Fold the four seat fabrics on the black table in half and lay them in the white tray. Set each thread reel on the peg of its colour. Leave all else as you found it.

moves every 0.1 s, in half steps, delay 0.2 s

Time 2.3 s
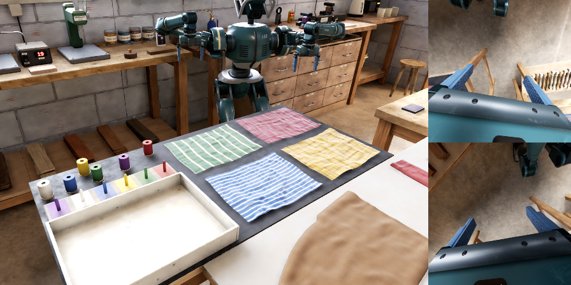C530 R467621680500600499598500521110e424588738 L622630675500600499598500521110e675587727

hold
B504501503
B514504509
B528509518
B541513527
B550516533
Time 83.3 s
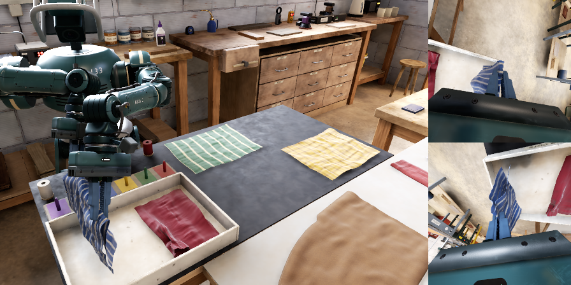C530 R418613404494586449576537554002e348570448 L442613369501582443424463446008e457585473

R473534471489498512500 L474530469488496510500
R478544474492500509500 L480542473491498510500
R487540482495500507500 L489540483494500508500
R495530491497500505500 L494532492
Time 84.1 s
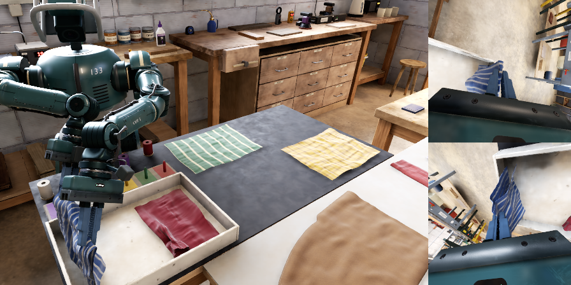C530 R412625396486580442571549551002e347575446 L437625362494575434430450449008e455593471

R524524516502500499500 L526526515502500499500
R527520519502500496500 L527520519503500497500
R527520519502500496500 L527520519505500496500
R528520521503500497500 L527520519503500495500
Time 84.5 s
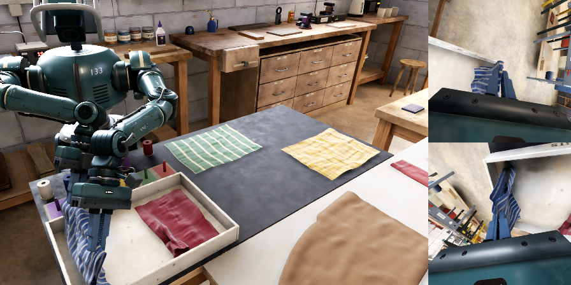C530 R415630399486580442571549551002e350577446 L441630365495576435429451449008e460597473

R528524521505500496500 L527524519503500495500
R527528519503500495500 L527528519
R524532519502500496500 L525532518503500497500e527510514
R525534518502498496500 L525536518503500495500e524506514
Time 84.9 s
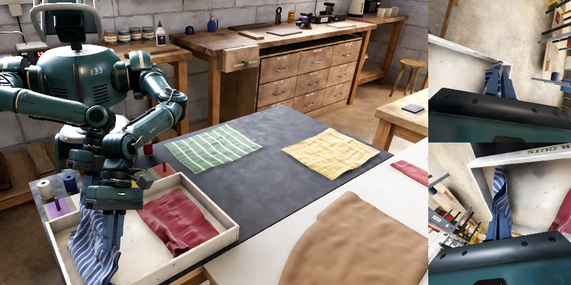C530 R421635403489582444572545552002e354580447 L446635369498577437428455448008e467599475

R525538518503500495500 L525538518503500495500
R523540518503500495500 L525540518505500496500
R524542519503500495500 L525542518505500496500
R524542519 L523542518502500496500
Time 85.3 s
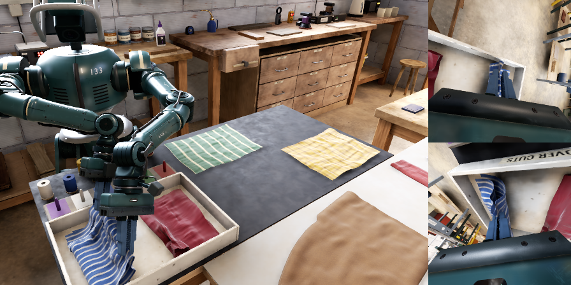C530 R427643407492584446574542553002e358585448 L452643373500579439426459447008e473601478

R521540519503500497500 L521540519502500496500
R520538517 L521540519
R521534516502500499500 L521536516502500499500
R520528515500500497500 L520530515502500499500
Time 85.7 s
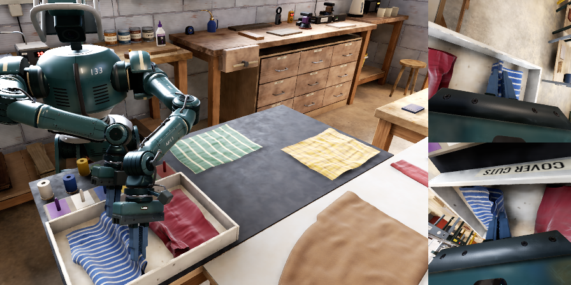C530 R432652411494585448575538554002e362590449 L457652377502580440425462446008e477605481

R510516509 L509516508
R503506503
L500500500
hold
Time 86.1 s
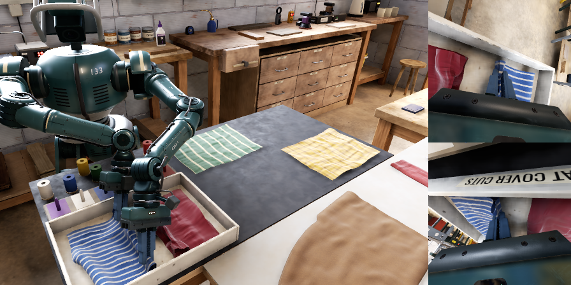C530 R435658413495585448575537554002e365593451 L460657380503580441425462446008e480608484

R500500500501500502510 L502500499502500499504
R500500500503500500507
R500500500502500499513 L500498500500500500506
R500498500
R500498500500498500516 L500500500499500498507
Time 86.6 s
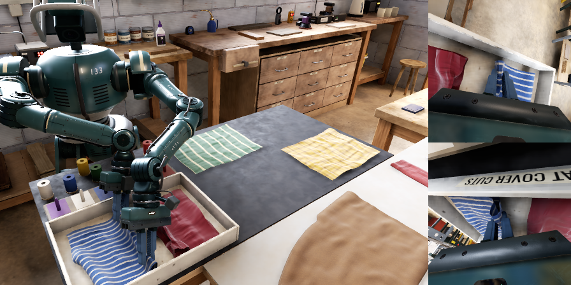C530 R435658414495586449575537554008e366594451 L460657379503581441425463445012e480608483

L500500500
R501498502500500500508 L501498502500500500508
hold
R501498502500500500507 L503498500500500500507
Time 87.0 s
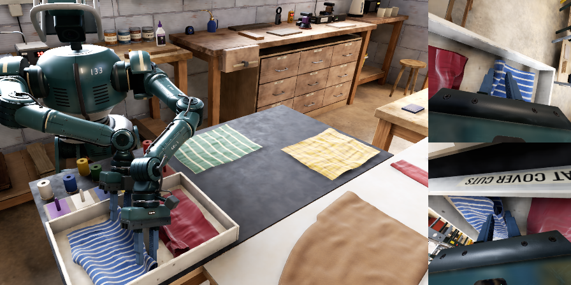C530 R435657413495586449575537555025e365594450 L460657380504580441425463446025e480608484

hold
R504498502 L503498503
R512496508 L510496509
R518494516 L519494513
